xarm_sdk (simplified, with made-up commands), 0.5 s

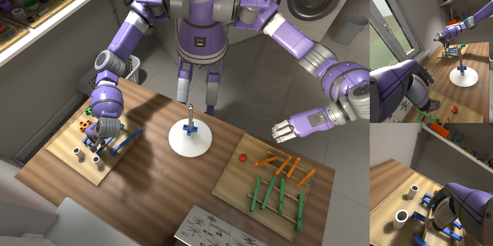R 538 -370 96, 7 -6 -100, -43 -90 2, 24, tips 15 27 124, 24 67 125, 6 67 125, -10 40 66. L 499 318 320, -16 -20 -97, -47 88 -11, 45, tips 15 -17 124, 21 -77 125, 4 -77 125, -12 -78 122. Base. Camera 871 60 918, -51 -8 -86, -15 99 -1
right.set_servo_cartesian([538.3, -370.4, 96.5, 178.8, -5.0, -25.1])
right.set_gripper_position(216)
right.move_thumb(15.0, 27.5, 124.0)
right.move_index(23.7, 66.7, 125.3)
right.move_middle(6.4, 66.9, 125.0)
right.move_ring(-10.0, 40.3, 65.9)
left.set_servo_cartesian([498.8, 318.3, 320.3, -173.7, -13.8, -153.3])
left.set_gripper_position(399)
left.move_thumb(14.6, -16.6, 124.3)
left.move_index(21.0, -76.7, 125.2)
left.move_middle(4.1, -76.8, 124.8)
left.move_ring(-12.4, -77.6, 121.7)
base.move(0.0, 0.0, 0.0)

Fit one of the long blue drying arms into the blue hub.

right.set_servo_cartesian([555.7, -387.8, 53.9, 178.8, -4.9, -24.4])
right.set_gripper_position(217)
right.move_thumb(15.0, 27.7, 124.2)
right.move_index(23.7, 67.0, 125.4)
right.move_middle(6.3, 66.3, 125.0)
right.move_ring(-10.0, 40.3, 66.7)
left.set_servo_cartesian([499.0, 318.3, 320.0, -173.7, -13.8, -153.3])
left.set_gripper_position(400)
left.move_thumb(14.7, -16.3, 124.3)
left.move_index(20.9, -76.4, 125.2)
left.move_middle(4.1, -76.9, 124.9)
left.move_ring(-12.4, -77.4, 121.6)
base.move(-0.1, 0.1, 0.0)
